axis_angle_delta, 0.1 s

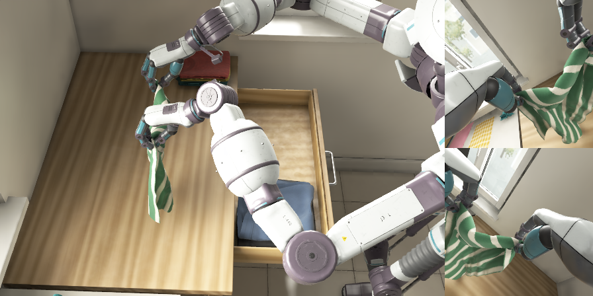R 856 -170 548, 29 0 -96, 94 18 29, 0, tips 22 53 151, 33 68 154, 5 64 152. L 855 32 519, 29 0 -96, -96 2 -29, 0, tips 22 -50 151, 29 -69 154, 6 -65 152. Base. Camera 682 1061 1618, -1 -67 -74, -100 1 1

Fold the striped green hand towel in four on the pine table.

right position: 1.3 -0.1 2.4; rotation: 0.21 -0.94 -0.27 1.6; thumb: 0.3 2.6 -1.2; index: -0.4 -1.9 -0.8; middle: 0.1 -0.5 -0.3
left position: 1.4 0.0 2.2; rotation: 0.21 -0.84 -0.49 1.8; thumb: 0.3 -2.7 -1.2; index: 0.0 2.0 -0.9; middle: 0.1 0.4 -0.2
base: 0.0 0.0 0.0
